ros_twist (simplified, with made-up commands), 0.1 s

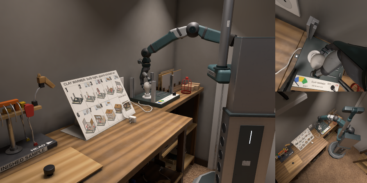R 210 604 116, -48 -37 -80, 63 48 -61, 75, tips 15 2 125, 21 91 126, 5 92 126. Base. Camera -1246 591 471, 96 5 -27, 6 -100 0

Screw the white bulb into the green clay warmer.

twist: {linear: {x: -0.018, y: -0.003, z: -0.005}, angular: {x: -0.05, y: -0.01, z: 1.97}}
gripper: {position: 0.075}
thumb: {thumb_x: 0.000, thumb_y: 0.000, thumb_z: 0.000}
index: {index_x: 0.000, index_y: 0.000, index_z: 0.000}
middle: {middle_x: 0.000, middle_y: 0.000, middle_z: 0.000}
cmd_vel: {linear: {x: 0.000, y: 0.000}, angular: {z: 0.00}}
